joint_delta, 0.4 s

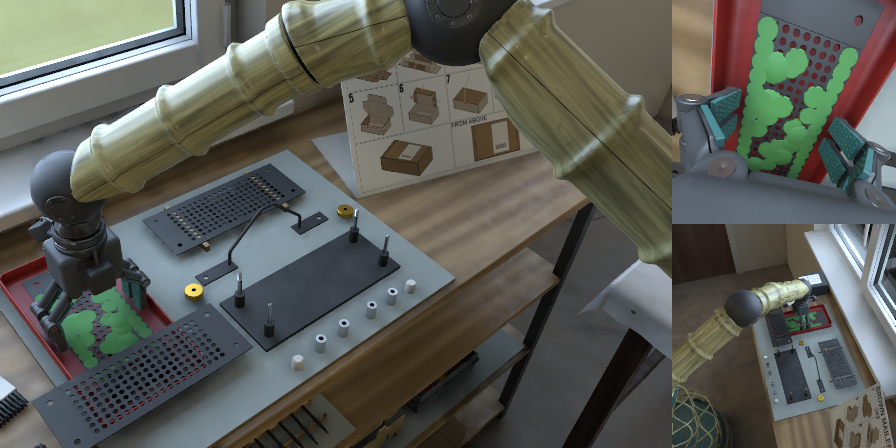R joints 121 1 30 77 -33 -54 51, 864 20 22, 0 0 -100, -23 -97 0, 105. Torso joints 526. Base. Camera 283 406 798, 37 -65 -66, -82 -57 9

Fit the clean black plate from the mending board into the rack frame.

R522503505500512478493500 B500500500
